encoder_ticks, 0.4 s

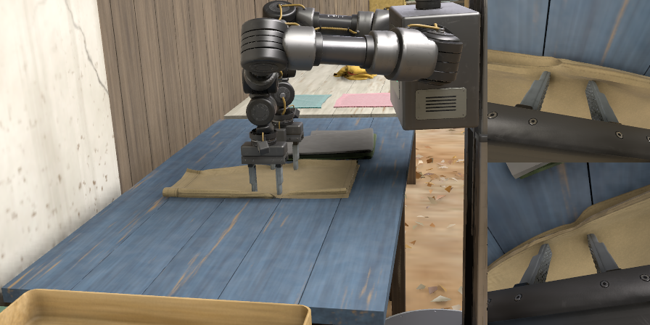R joints 100 8 -114 111 -65 1 110, 438 -69 19, 0 0 -100, -99 15 0, 55. L joints 101 18 -118 110 -64 2 82, 471 140 18, 0 0 -100, 99 -15 0, 54. Torso joints 641. Base. Camera 296 1840 580, 13 -95 -27, -99 -11 -7
3187,2134,749,3312,1305,2063,3303,55,3201,2249,710,3303,1323,2071,2980,54,641,0,0,2048

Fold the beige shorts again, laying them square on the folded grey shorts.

3182,2135,746,3306,1307,2060,3292,52,3195,2248,708,3298,1325,2068,2977,54,641,0,0,2048
